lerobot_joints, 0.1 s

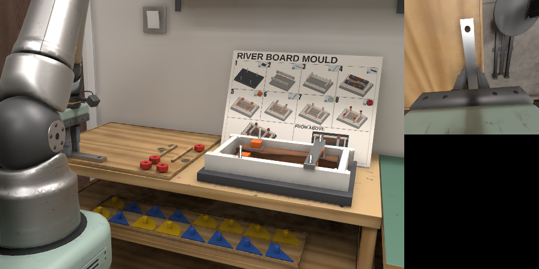R joints -10 32 26 113 -21 40 -40, 439 242 29, 0 0 -100, -100 1 0, 24. Torso joints 472. Base. Camera -430 -472 375, 90 35 -27, 36 -93 2
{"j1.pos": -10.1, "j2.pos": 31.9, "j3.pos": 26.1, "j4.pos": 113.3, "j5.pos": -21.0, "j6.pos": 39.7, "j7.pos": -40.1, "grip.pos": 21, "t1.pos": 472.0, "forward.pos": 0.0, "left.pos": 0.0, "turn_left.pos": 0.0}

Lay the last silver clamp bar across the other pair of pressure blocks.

{"j1.pos": -9.3, "j2.pos": 30.6, "j3.pos": 26.5, "j4.pos": 113.4, "j5.pos": -20.2, "j6.pos": 40.6, "j7.pos": -40.5, "grip.pos": 0, "t1.pos": 472.1, "forward.pos": 0.0, "left.pos": -0.2, "turn_left.pos": 0.0}
